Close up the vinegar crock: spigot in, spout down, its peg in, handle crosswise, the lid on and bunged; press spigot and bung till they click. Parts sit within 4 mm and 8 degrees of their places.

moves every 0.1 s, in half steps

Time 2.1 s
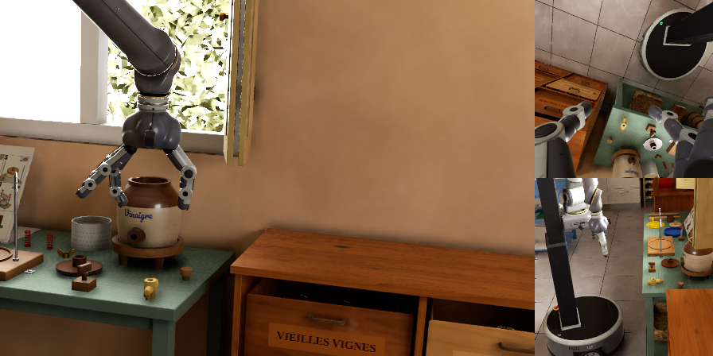C509 R446573614498600509400499494093t500435676i530625657m500551678r470625657e369443600

R498558585513502500500t500509500m500488500
R499564582514502501500t500510500m500488500
R499570578516502500500t500510500m500488500
R499574573520504498500t500510500m500495500
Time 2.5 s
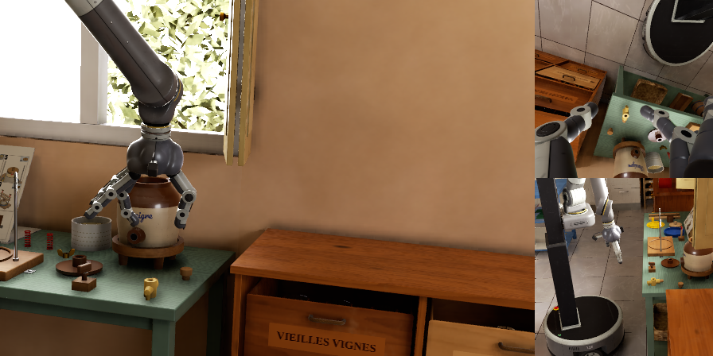C509 R445588633497598519400498496069t500445676i530625657m500537678r470625657e377449607

R497578565522504499500t500510500m500495500
R494580565523504501500t500511500e564540488
R492580566525506500500t500512500
R489574567524506498500t500512500
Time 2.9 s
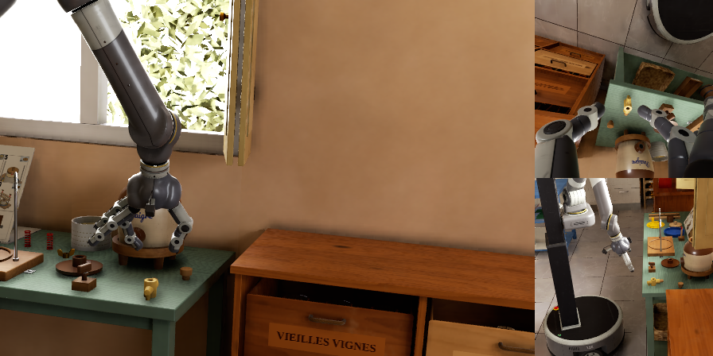C509 R444606648497594535400497500053t500458676i530625657m500534678r470625657e391458607

R483570573520504498500t500503499i500499501m500494499r500499501
R483564577518502499500t500507498i500494505m500486496r500494505
R483560577515502499500t500503499i500500501m500498499r500500501
R486554567513502500500t500503500i500502499m500506501r500502499e551554481
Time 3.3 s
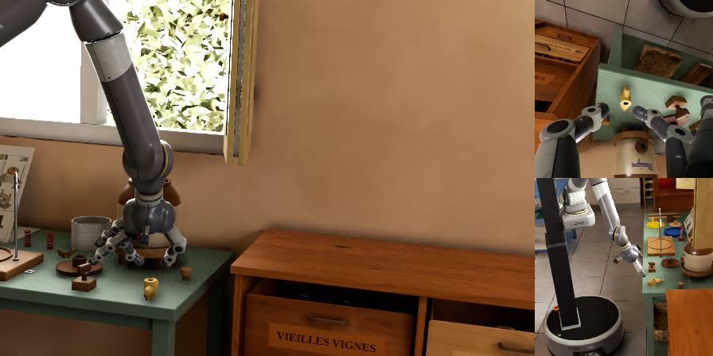C509 R439620665498589545400497501040t500464675i530622659m500527676r470622659e402469607

R488544554511502499500t500501501e545550478
R495532537508502498500
R496524522506502499500
R499516510i500502498r500502498
